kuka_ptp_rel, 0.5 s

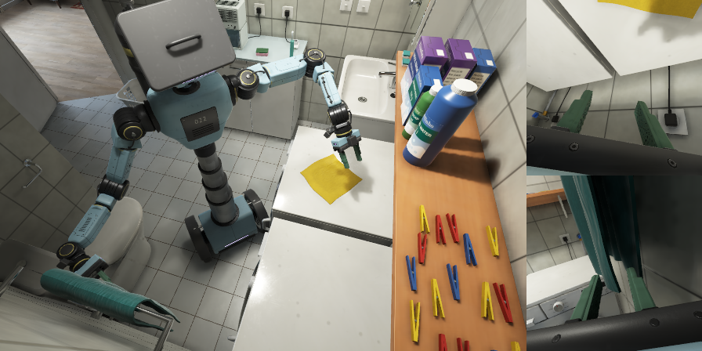R joints -2 32 36 79 113 -62 97, 454 -523 1052, 91 42 -1, 42 -91 -1, 36. L joints 63 93 -71 112 66 -46 35, 454 502 1114, 64 6 -77, -9 100 1, 60. Torso joints 417. Camera 901 -129 1975, -53 26 -81, 47 88 -3

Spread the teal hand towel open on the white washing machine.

R: PTP_REL {A1 0.87, A2 -0.64, A3 -1.50, A4 0.85, A5 -1.07, A6 1.52, A7 0.65}
L: PTP_REL {A1 0.00, A2 -0.05, A3 0.01, A4 -0.04, A5 -0.01, A6 -0.03, A7 -0.01}
